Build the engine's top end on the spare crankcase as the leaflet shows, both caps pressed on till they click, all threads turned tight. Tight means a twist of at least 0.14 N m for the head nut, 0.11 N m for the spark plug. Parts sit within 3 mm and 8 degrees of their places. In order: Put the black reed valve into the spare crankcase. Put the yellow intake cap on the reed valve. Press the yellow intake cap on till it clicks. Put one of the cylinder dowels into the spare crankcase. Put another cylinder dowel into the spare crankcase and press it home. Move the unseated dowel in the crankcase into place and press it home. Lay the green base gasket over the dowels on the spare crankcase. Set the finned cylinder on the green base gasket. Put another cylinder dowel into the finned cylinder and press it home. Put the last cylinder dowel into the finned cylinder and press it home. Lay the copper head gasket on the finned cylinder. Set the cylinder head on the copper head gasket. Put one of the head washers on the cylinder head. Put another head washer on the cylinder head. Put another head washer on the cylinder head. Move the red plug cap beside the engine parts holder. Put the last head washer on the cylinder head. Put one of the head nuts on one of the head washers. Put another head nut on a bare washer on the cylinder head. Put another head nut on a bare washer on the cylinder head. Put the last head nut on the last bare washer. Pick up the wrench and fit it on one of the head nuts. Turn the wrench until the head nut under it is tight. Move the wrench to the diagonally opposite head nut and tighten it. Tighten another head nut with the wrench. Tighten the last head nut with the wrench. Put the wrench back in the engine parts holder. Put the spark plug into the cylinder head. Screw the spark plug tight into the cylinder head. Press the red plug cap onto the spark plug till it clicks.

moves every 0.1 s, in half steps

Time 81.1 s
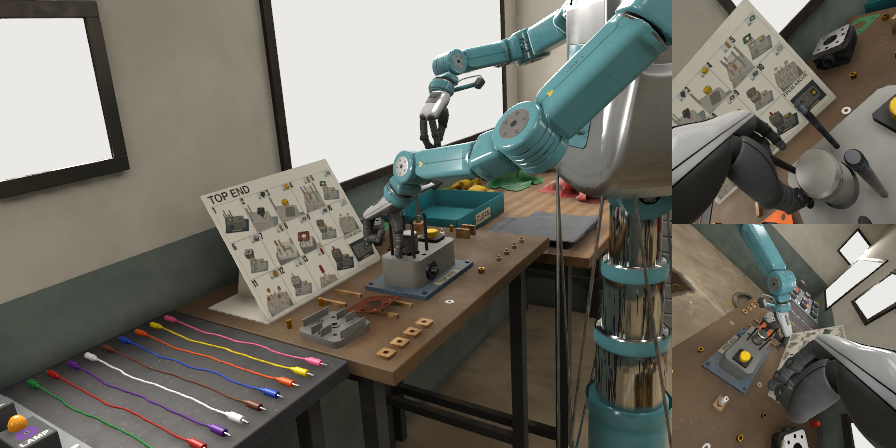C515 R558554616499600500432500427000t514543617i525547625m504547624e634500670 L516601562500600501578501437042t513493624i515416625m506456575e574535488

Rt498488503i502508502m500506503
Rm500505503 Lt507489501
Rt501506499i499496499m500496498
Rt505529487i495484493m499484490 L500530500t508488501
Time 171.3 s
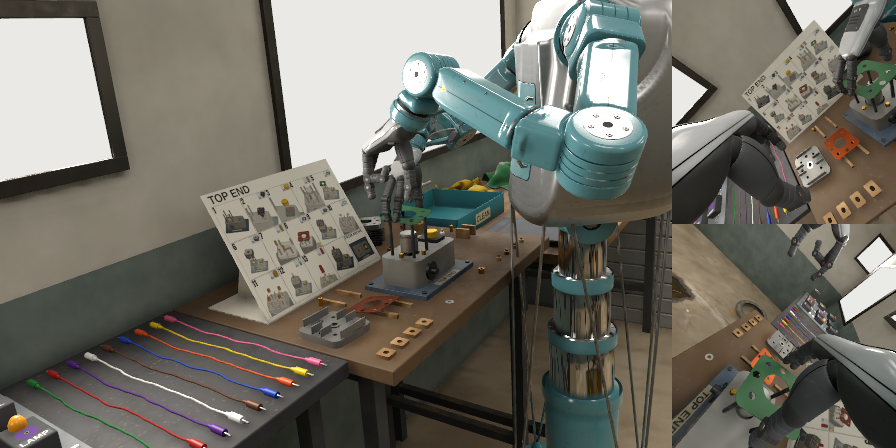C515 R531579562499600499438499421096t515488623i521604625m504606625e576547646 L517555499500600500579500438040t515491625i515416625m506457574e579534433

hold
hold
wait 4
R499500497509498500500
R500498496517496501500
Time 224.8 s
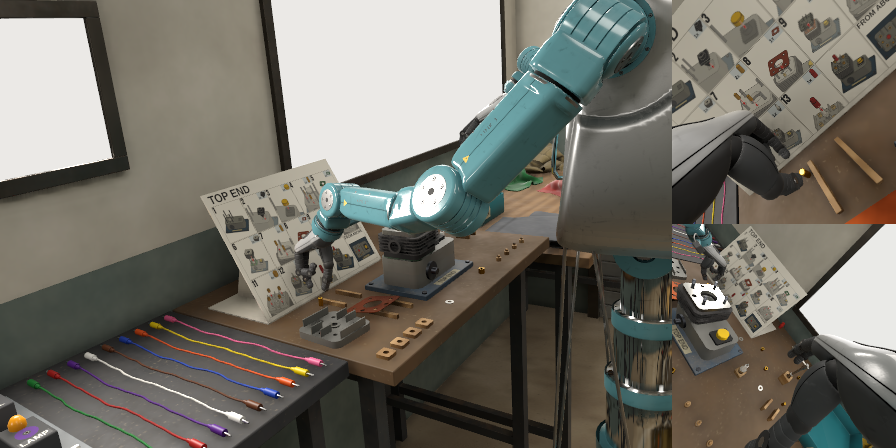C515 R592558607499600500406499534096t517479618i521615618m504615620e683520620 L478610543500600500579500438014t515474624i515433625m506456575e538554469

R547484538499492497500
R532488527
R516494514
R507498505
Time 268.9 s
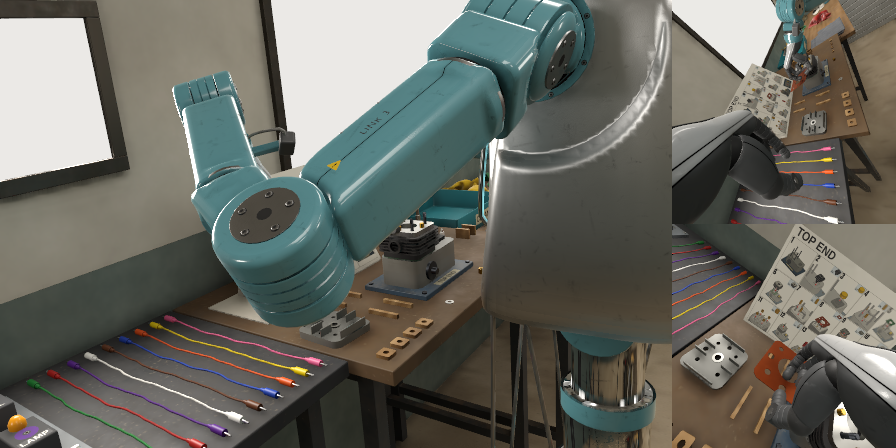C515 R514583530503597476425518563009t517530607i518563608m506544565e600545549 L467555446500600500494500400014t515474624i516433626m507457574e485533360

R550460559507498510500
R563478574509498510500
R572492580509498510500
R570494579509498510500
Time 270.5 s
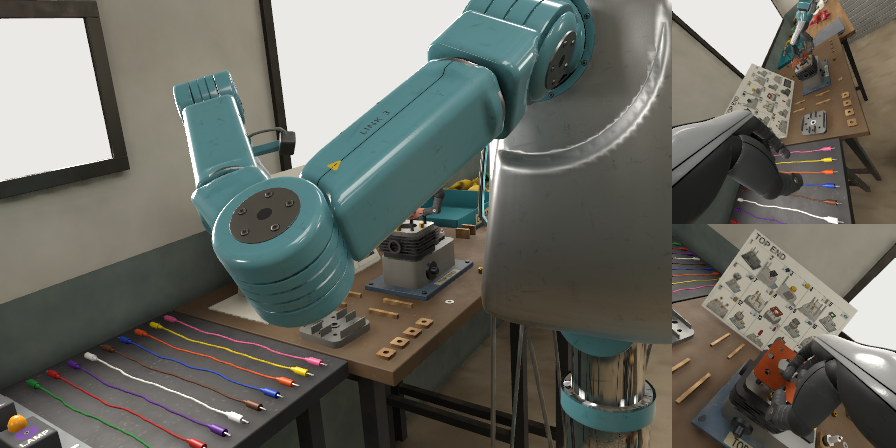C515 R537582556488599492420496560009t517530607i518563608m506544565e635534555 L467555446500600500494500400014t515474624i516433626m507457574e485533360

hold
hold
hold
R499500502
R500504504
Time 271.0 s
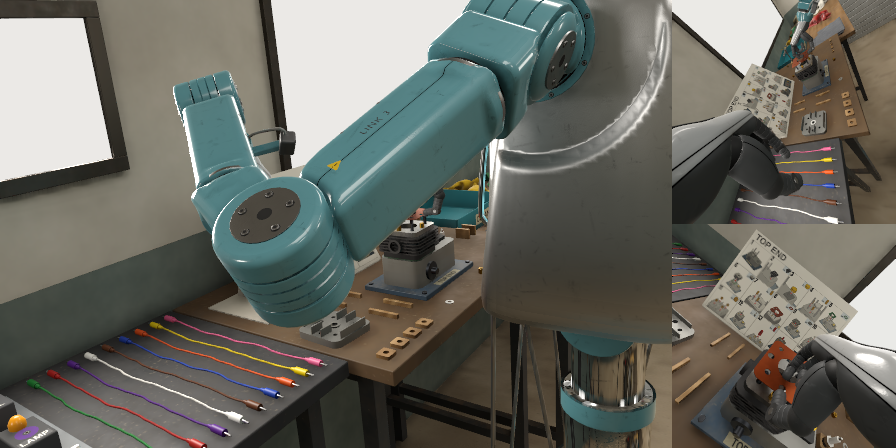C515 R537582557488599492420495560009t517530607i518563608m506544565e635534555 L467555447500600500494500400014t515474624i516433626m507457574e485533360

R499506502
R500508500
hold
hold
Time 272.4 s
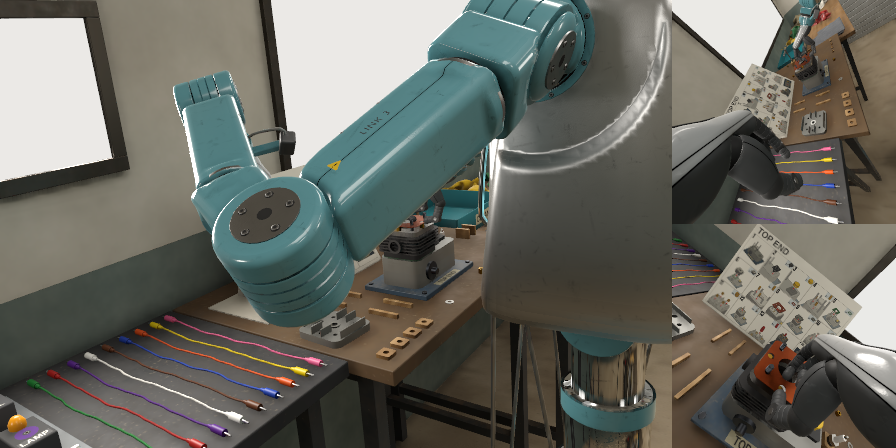C515 R537587557488599492420495560009t518530607i518563608m506544565e635536554 L467555447500600500494500400014t515474624i516433626m507457574e485533360

R499510497
R500510500
hold
R500502500
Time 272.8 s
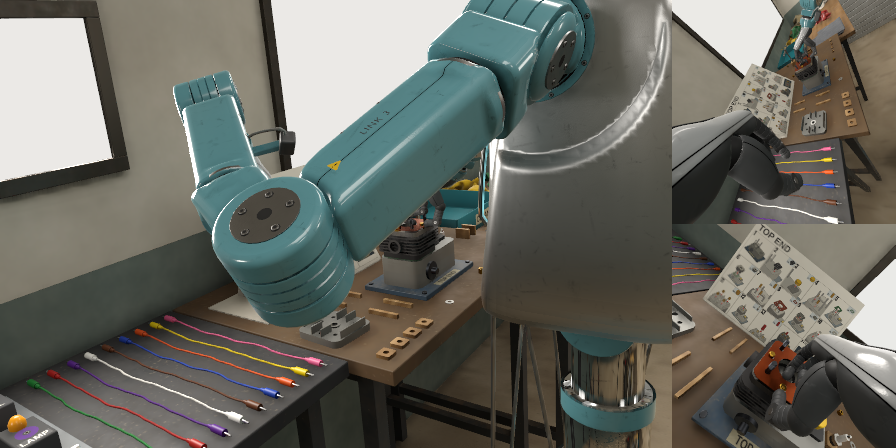C515 R537589557488599492420495560009t518530607i518563608m506544565e635537554 L467555447500600500494500400014t515474624i516433626m507457574e485533360

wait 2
Rt499501500i500497499
Rt501500500i500499500
Rt500499500i500501500
Rt500498500i500502500
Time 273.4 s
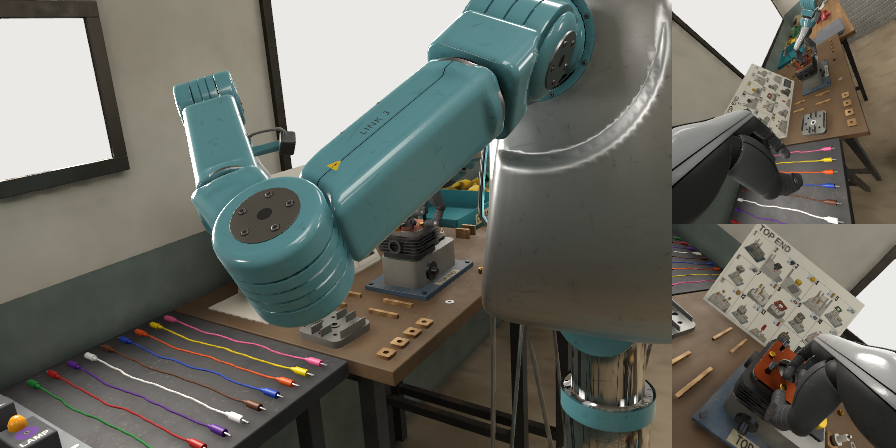C515 R537589557488599492420495560010t518529607i518563609m506544565e635537554 L467555447500600500494500400014t515474624i516433626m507457574e485533360

Rt500497500i500503499
Rt499496500i499504500
Rt499496500i499506500m500499503
Ri499504500m500499505
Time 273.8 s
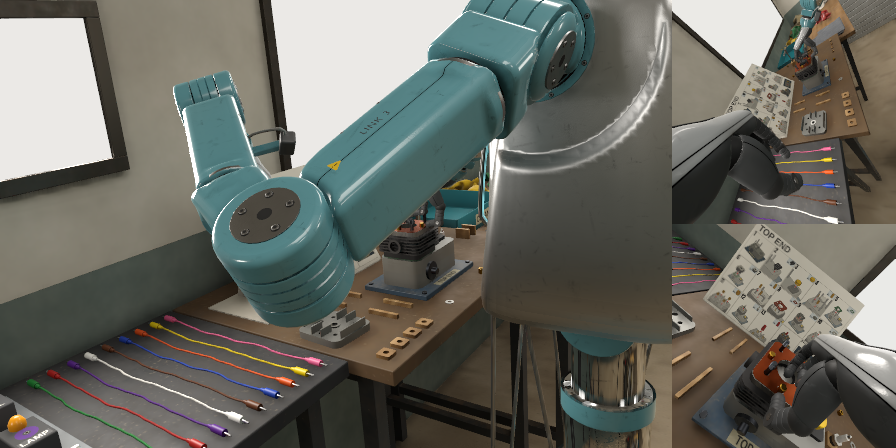C515 R537589557488599492420495560017t517524607i517569609m506544567e635537554 L467555447500600500494500400014t515474624i516433626m507457574e485533360

Rm500500506
Rm500500505
Rm500500504
hold
hold
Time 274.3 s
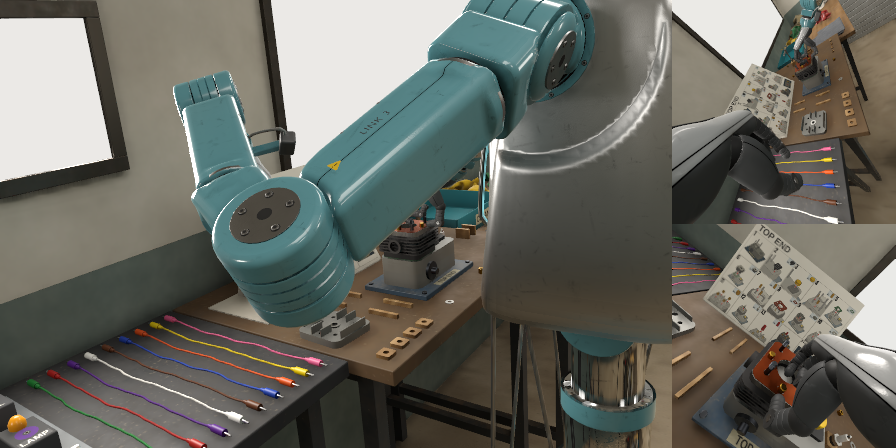C515 R537589557488599492420495560018t517524607i517570608m506543574e635537554 L467555447500600500494500400014t515474624i516433626m507457574e485533360

R500488500
R500474500e499484508
R500462500e499480513
R500460500e500482511
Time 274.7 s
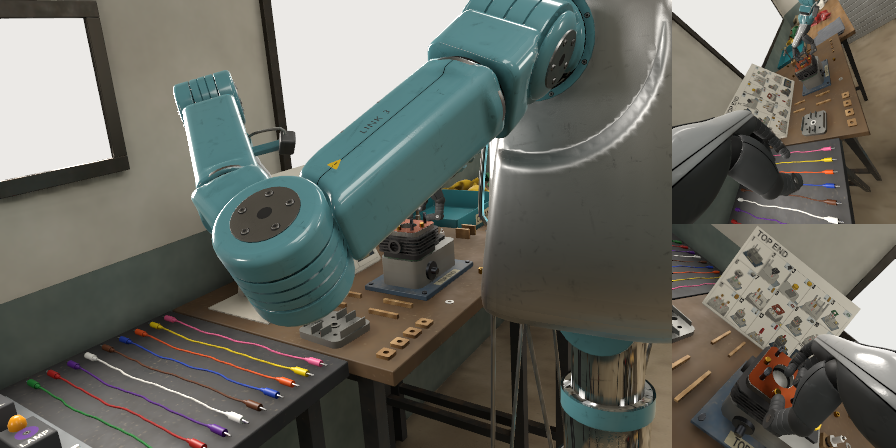C515 R537584557488599493420495560018t517524607i517570608m506543574e635534555 L467555446500600500494500400014t515474624i516433626m507457574e485533360

R500464500
R500472500
R500486500
hold
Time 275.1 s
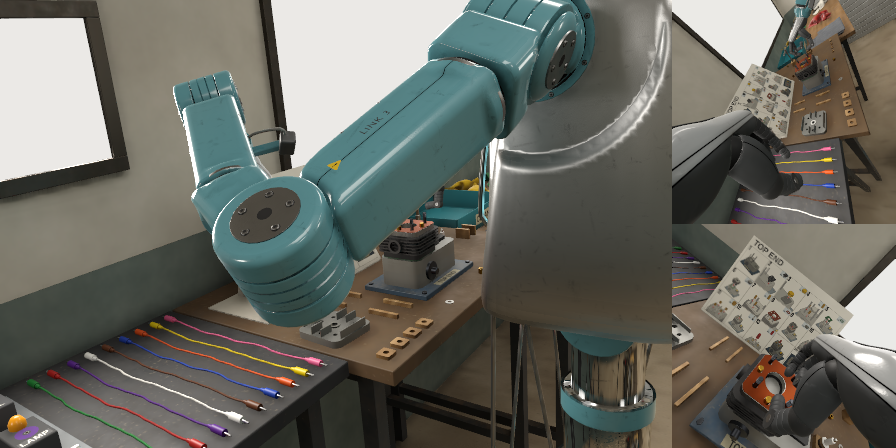C515 R537578557488599492420495560018t517524607i517570608m506543574e635532556 L467555446500600500494500400014t515474624i516433626m507457574e485533360

R500500500
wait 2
R500500500t500499501i500503501m500500501
Rt501489510i499516506m499504513
Rt501470514i501538506m498527535
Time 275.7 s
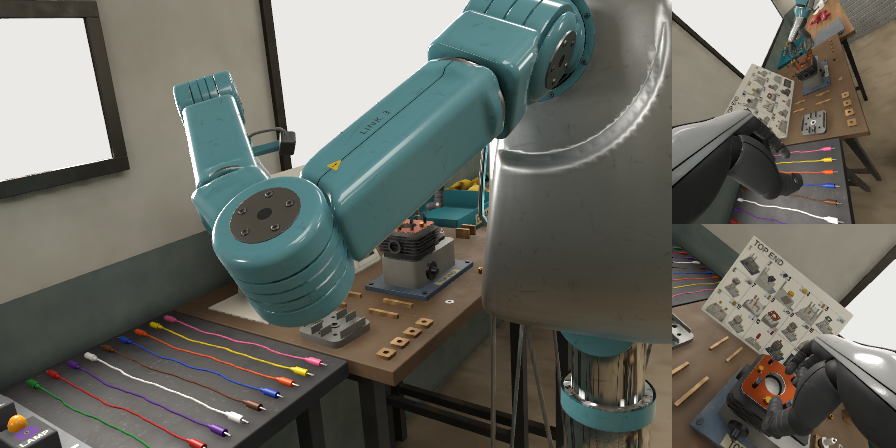C515 R537578557488599492420495560030t517518613i516580613m506545582e635532557 L467555447500600500494500400014t515474624i516433626m507457574e485533360

Rt499453506i503549499m498565538
Rt497453491i505541492m499578519
Rt495468486i504524492m500557501
Rt499485489m500529492
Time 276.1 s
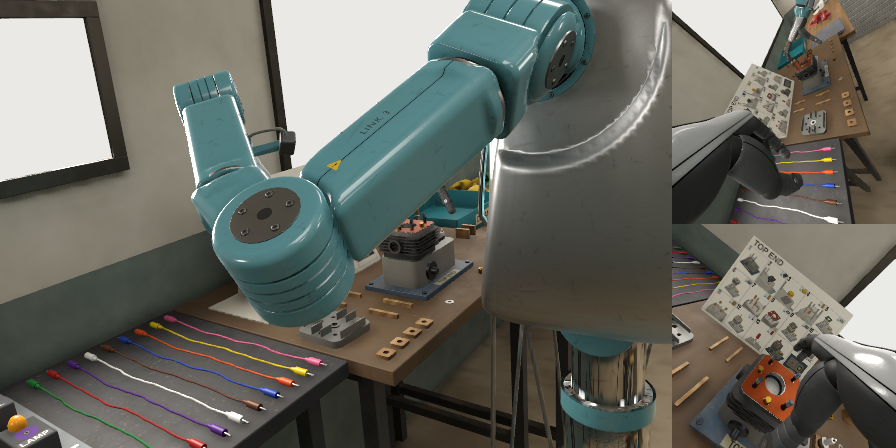C515 R537578557488599492420495560096t514468611i521629608m504623612e635532557 L467555447500600500494500400014t515474624i516433626m507457574e485533360

Rm500511495
hold
R492502492t501507506i500493505m500494505
R479506482501502498500t500512510i500487510m500489510
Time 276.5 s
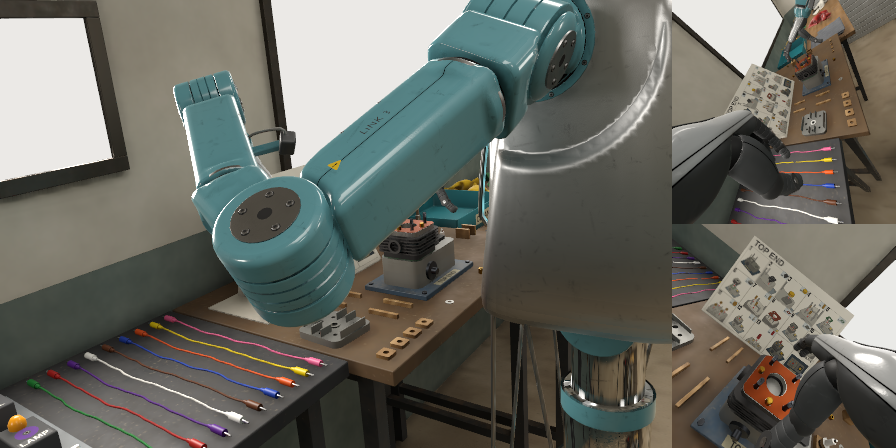C515 R536579556488599493420495560096t515467610i521627610m504626611e635533556 L467555447500600500494500400014t515474624i516433626m507457574e485533360

R463514466t500511509i500486510m500489509
R447520452503504497500t500509505i500492506m500493505
R435522440504504495500t500505503i500495504m500494504
R427524433504504495500i500499501m500498501
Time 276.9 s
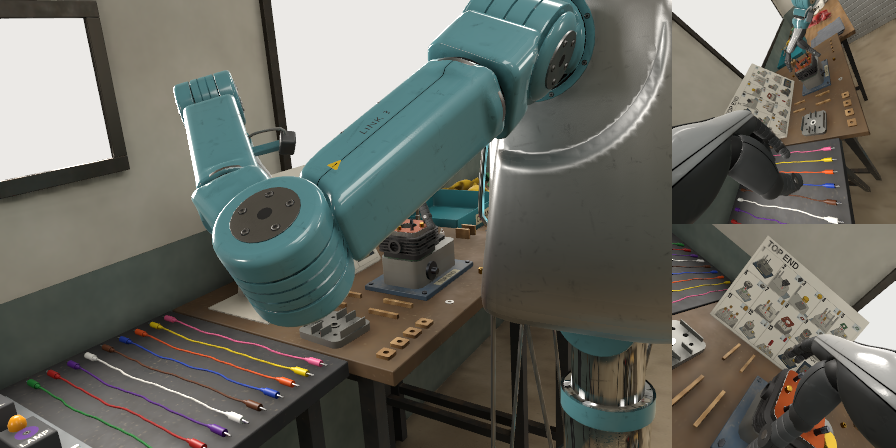C515 R524583545491599495422496562096t515478618i521616619m504616620e622542553 L467555447500600500494500400014t515474624i516433626m507457574e485533361

R424526429502504495500t500504502i500492503m500495501e401544463
R423528427504504495500t500494496i500498501m500499501e400536458
R423526427504504495500t500497498
R422526428504504495500t500507502i500497501m500499500
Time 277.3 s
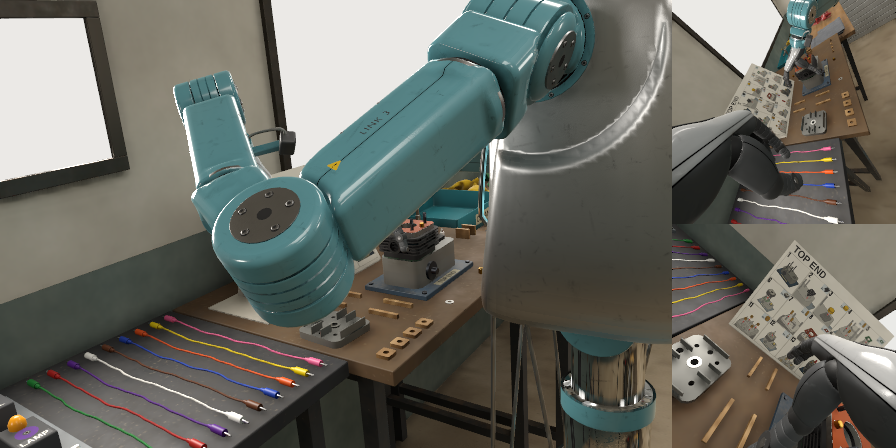C515 R508588530495600497424498564096t515477617i521613620m504615621e600551544 L467555447500600500494500400014t515474624i516433626m507457574e485533361

R422526428503504497500t500527508i500484504m500492501
R424528429503504497500t500501500i500502499m500501500
R429532434502504495500t500503501i500498501m500498501
R435538439502504495500t500489497i501508498m500502501e427496437
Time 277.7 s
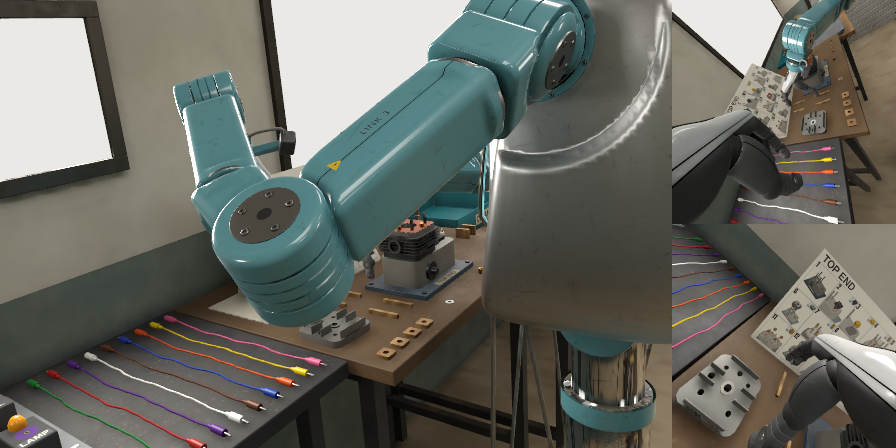C515 R493595516499600500426499567096t515487621i521608622m504612621e582554530 L467555446500600500494500400014t515474624i516433626m507457574e485533361

R449546451503504497500t500493498i500505498m500502500e445496447
R465552469
R481554483m500502499
R492546492
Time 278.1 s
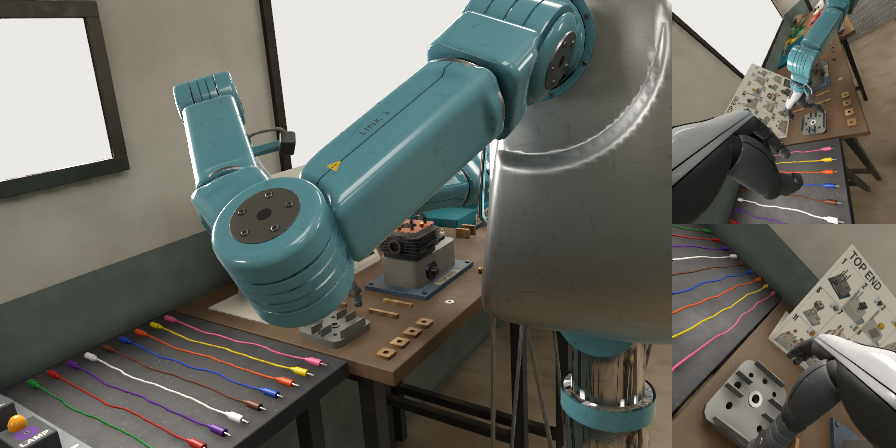C515 R486606510500600501427499568096t515480619i521613620m504614621e573554521 L467555447500600500494500400014t515474624i516433626m507457574e485533361

R499532497
hold
hold
hold
hold
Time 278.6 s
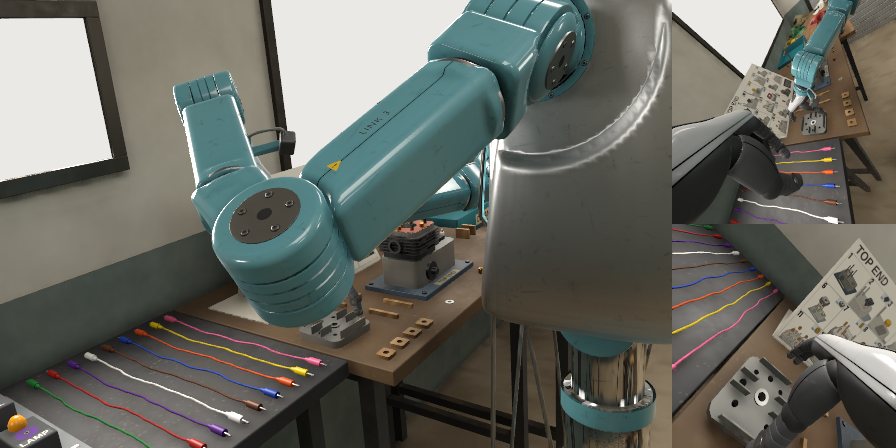C515 R486608510499600501427499568096t515480619i521614619m504614621e574554519 L467555447500600500494500400014t515474624i516433626m507457574e485533360

R500516500
R500532500
R501538498
R501532498
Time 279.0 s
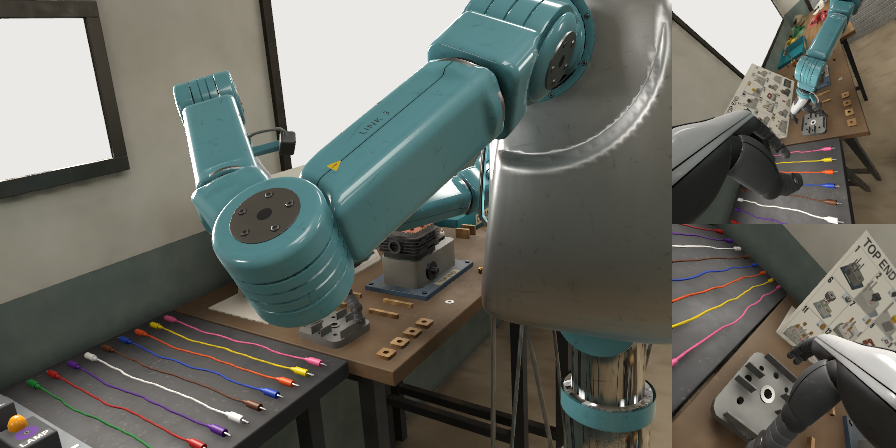C515 R486613510499600501427499568096t515480619i521614619m504614621e574555517 L467555446500600500494500400014t515474624i516433626m507457574e485533360

R500520500
R500506500
hold
Rt500503502i500498502m500497502
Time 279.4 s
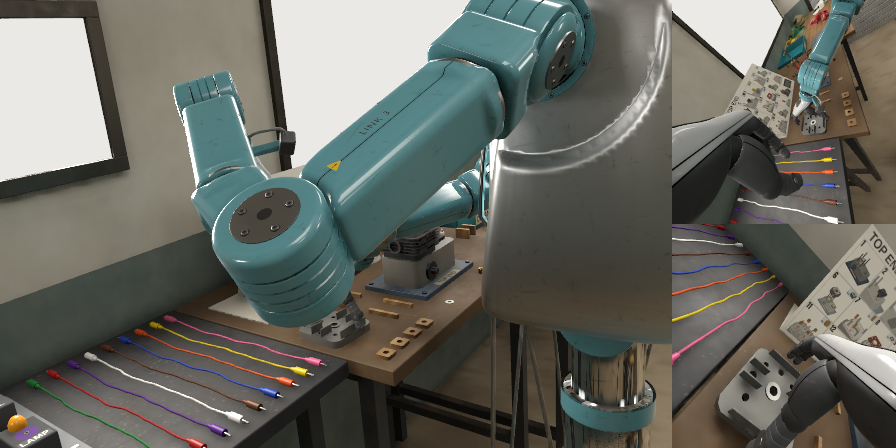C515 R486616510499600501427499568096t515480619i521614620m504614621e574556517 L467555447500600500494500400014t515474624i516433626m507457574e485533360

Rt500509505i500492505m500492505
Rt500512505i500488505m500488504
Rt500512504i500486504m500487503
Rt500503501i500496502m500499500
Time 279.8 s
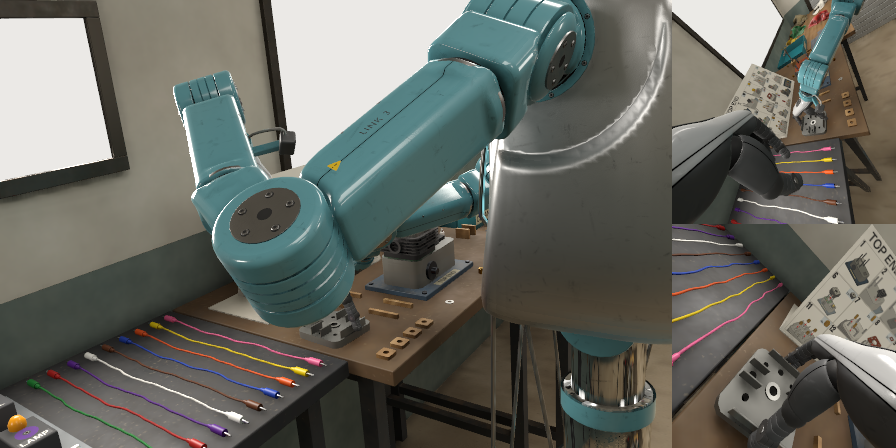C515 R486616510499600501427499568096t515487623i521603625m504601625e574556517 L467555446500600500494500400014t515474624i516433626m507457574e485533360

Rt500513503i500494502m500501500
Rt501526504i500488503m500497500
Rt501533504i500483504m500492501
Rt501530503i499481504
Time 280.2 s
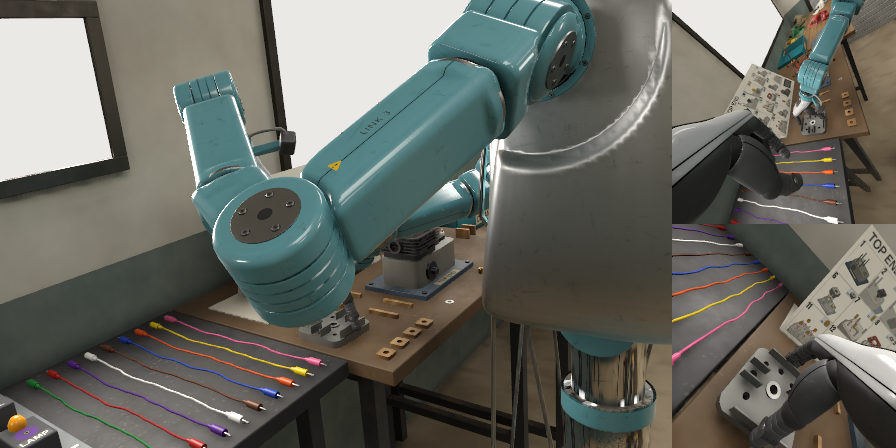C515 R486616510499600501427499568096t515491624i521604625m504603625e574556517 L467555446500600500494500400014t515474624i516433626m507457574e485533360

Rt501534504i499474503m500487501
hold
Ri499475503
Ri499478503m500489500
hold
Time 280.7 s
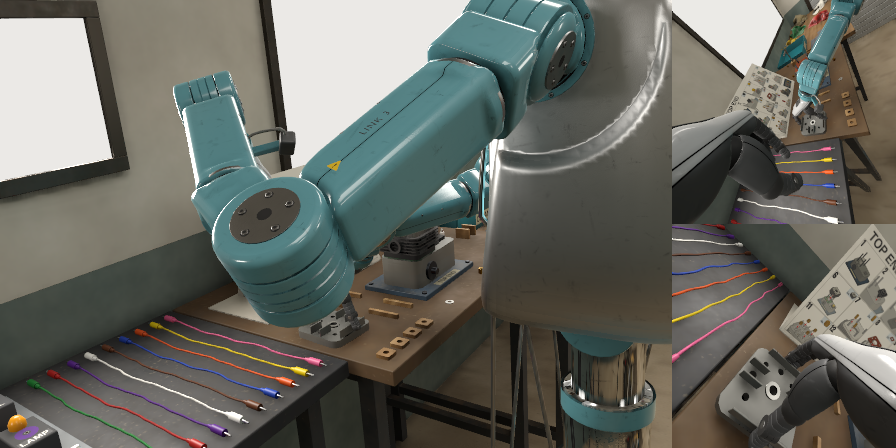C515 R486615510500600501427499568096t515489623i521601625m504601626e573556517 L467555447500600500494500400014t515474624i516433626m507457574e485533360

R501496498
R501486498
R500466500
R497444501
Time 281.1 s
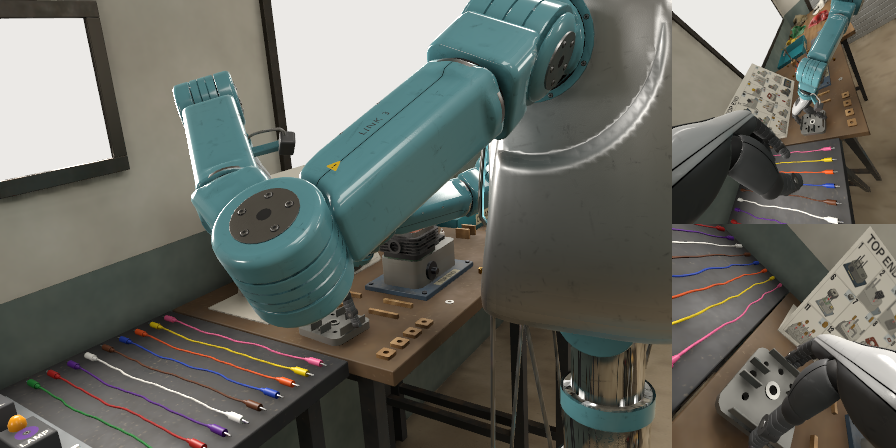C515 R486613510500600501427499568096t515490624i521601625m504601625e574556518 L467555447500600500494500400014t515474624i516433626m507457574e485533361

R499422502e495482526
R500404500
R498392499
R500390500
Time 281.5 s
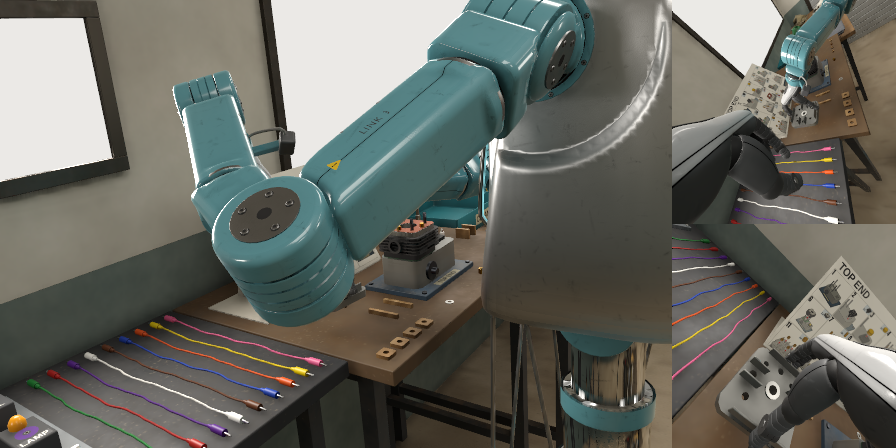C515 R486594510499600501427499568096t515490624i521601625m504601625e572552522 L467555447500600500494500400014t515474624i516433626m507457574e485533360

R504400506500498500500
R511420514500496500500e495476531
R519442521500488500500
R521460527500476500500
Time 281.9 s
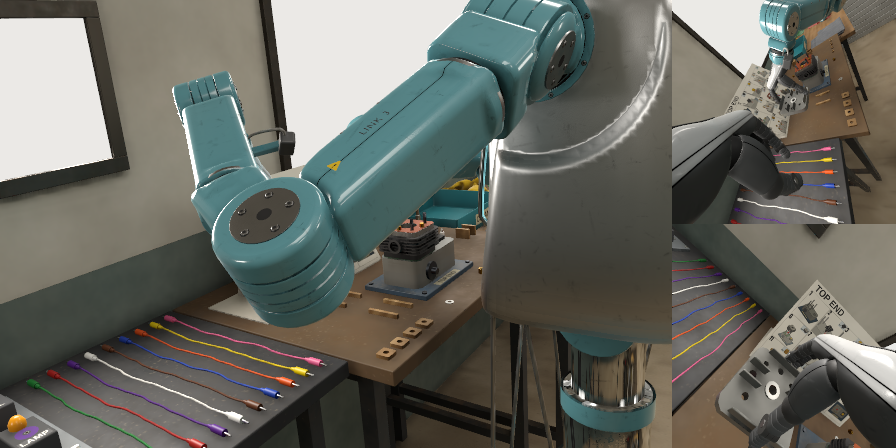C515 R488577513499600501424498565096t515490624i521601625m504601625e572547529 L467555447500600500494500400014t515474624i516433626m507457574e485533360

R524476530501466498500
R527484534501462498500
R530488537498462499500
R533492539498464499500t501533502i500479502
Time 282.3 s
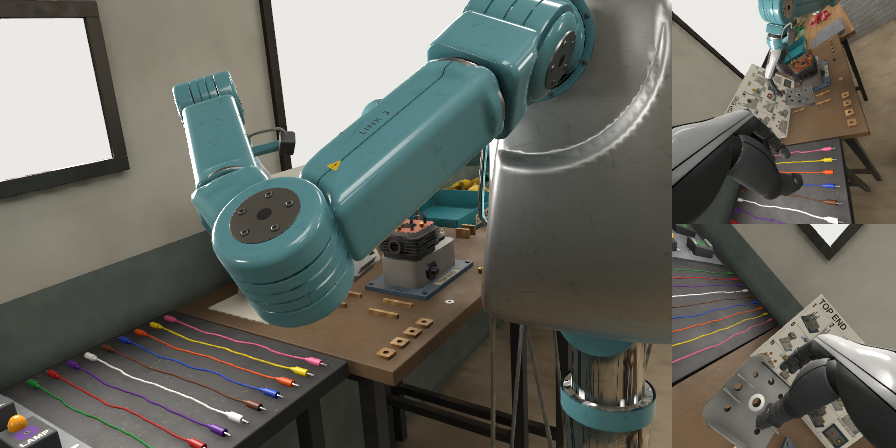C515 R494573519499600501410499543057t516516628i520584628m504592626e581545539 L467555447500600500494500400014t515474624i516433626m507457574e485533360

R534500541500464500500t501512498i500493499m500496500
R532500541500464500500t499473497i501518497m500507500
R522500525498478499500
hold
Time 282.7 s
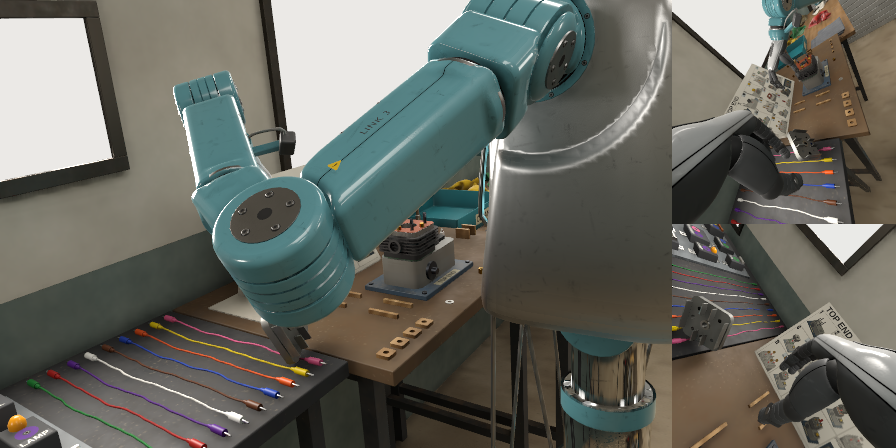C515 R500573527499600500402499521074t515505626i521593626m504596626e591543547 L467555447500600500494500400014t515474624i516433626m507457574e485533360

R500500500
hold
hold
hold
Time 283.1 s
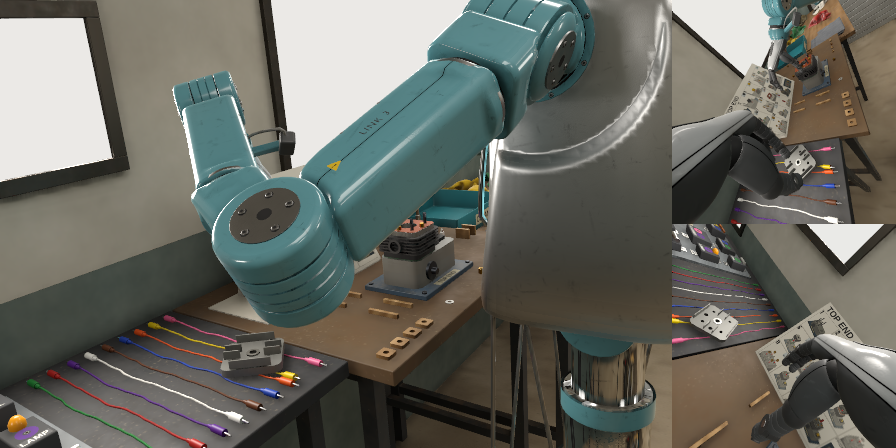C515 R500573527499600500402499521087t515496625i521598625m504598626e591543547 L467555446500600500494500400014t515474624i516433626m507457574e485533360

hold
hold
hold
hold
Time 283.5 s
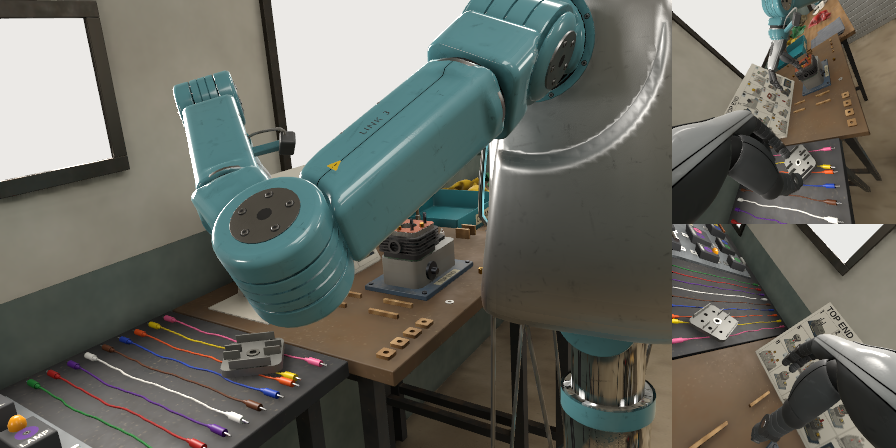C515 R500573527499600500402499521087t515496625i521598625m504598626e591543547 L467555447500600500494500400014t515474624i516433626m507457574e485533360

Li499498500m500500501
Lt500512502i499484500m499497509
Lt497534500i500467497m498480531
Lt500552489i503449486m496443539
Lt501547482i505457484m497420523
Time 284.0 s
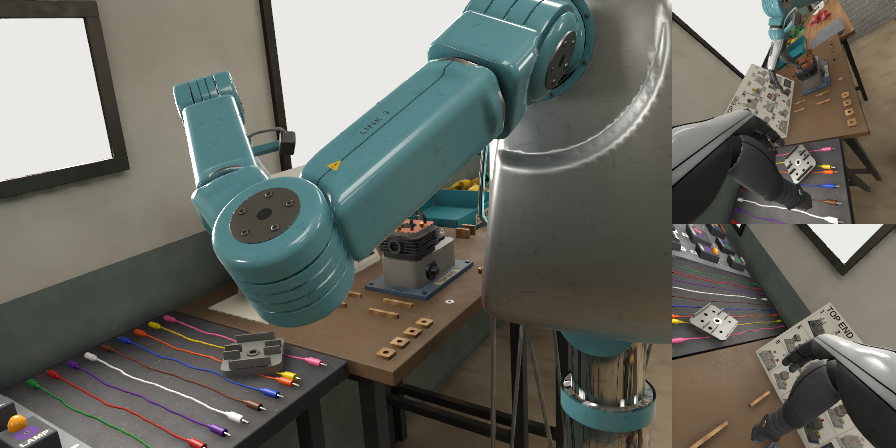C515 R500573527499600500402499521087t515496625i521598625m504598626e591543547 L467555447500600500494500400072t513505625i516400623m504437606e485533360

Lt501531482i504472486m500438505
Lt501514488i504487491m501468494
Lm501487495
hold
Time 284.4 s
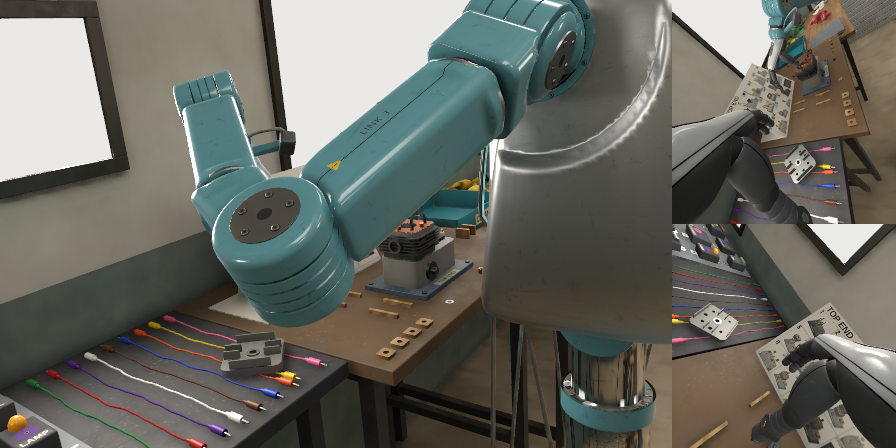C515 R500573527499600500402499521087t515496625i521598625m504598626e591543547 L467555447500600500494500400096t515536606i521371607m504373610e485533361

R505498502 L498506499t500496504i500505505m500503504
R520492509 L493520495500496500500t500490509i500511509m500511509
R539486520 L487538490500492500500t500489509i500511509m500512508
R559480530 L483556484500488500500t500491507i500505504m500506504
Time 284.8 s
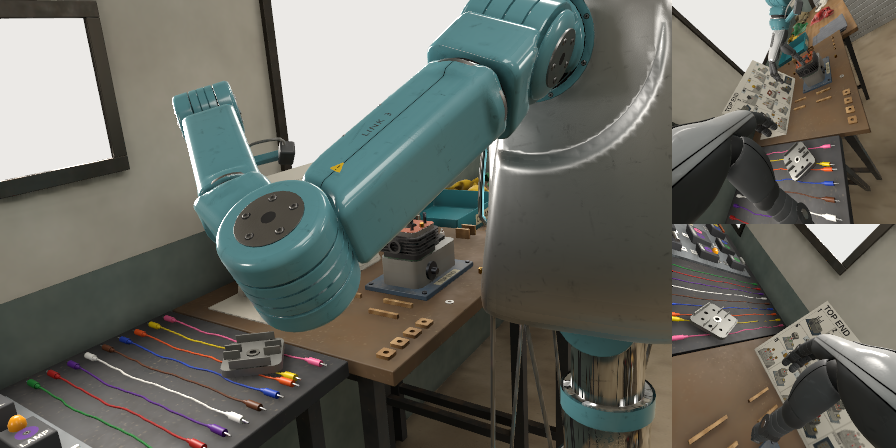C515 R504571529499600500402499521087t515496625i521598625m504598626e595543549 L466559446500600500497500400096t515528613i521380615m504380617e487534359

R573476537 L478570480500486500500t500496503m500501500
R583472541 L473582477500484500500t500492503i500509503m500505501
R587470545 L471590476502482501500t500504497i500502502m500501501
R589468546 L471592476502482501500t500501499
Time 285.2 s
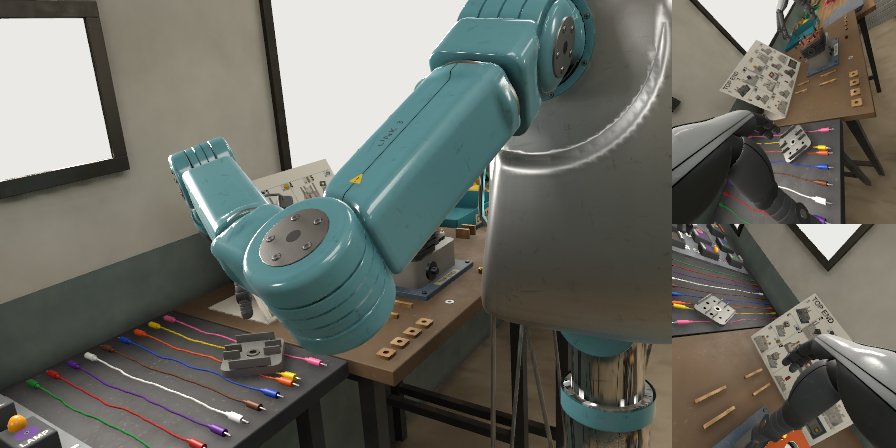C515 R521566537499600500402499521087t515496625i521598625m504598626e611538556 L461575441500600501508501400096t516521617i521386618m504384618e493537354

R589468546 L469592475499482502500t500491503i500505502m500503501
R589468546 L469590475499482502500t500501499i500500499m500499500
R585470544 L471586476500482500500t500502500i500498499m500499500
R577472538 L475578478500484500500
